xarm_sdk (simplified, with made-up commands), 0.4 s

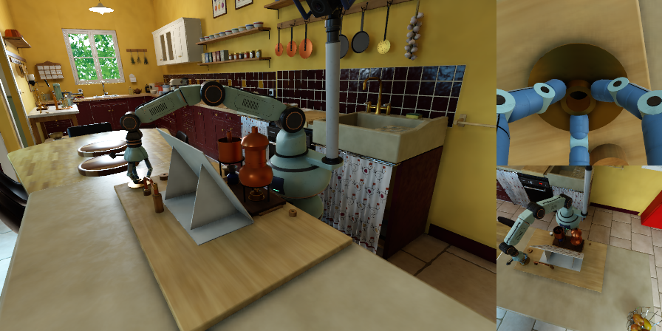R 649 -222 49, 5 -1 -100, -74 -67 -3, 27, tips 0 -22 146, 18 10 146, -19 11 146. Base. Camera 815 935 477, -50 -79 -34, -84 55 -4
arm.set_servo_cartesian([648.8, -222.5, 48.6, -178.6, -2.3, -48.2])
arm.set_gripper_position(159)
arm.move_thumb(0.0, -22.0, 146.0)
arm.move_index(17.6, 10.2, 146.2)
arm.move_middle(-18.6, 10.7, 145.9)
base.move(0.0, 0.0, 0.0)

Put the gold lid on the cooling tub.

arm.set_servo_cartesian([648.9, -222.5, 75.4, -178.6, -2.4, -48.2])
arm.set_gripper_position(71)
arm.move_thumb(0.0, -14.9, 143.0)
arm.move_index(7.7, 4.2, 141.3)
arm.move_middle(-9.6, 5.7, 141.9)
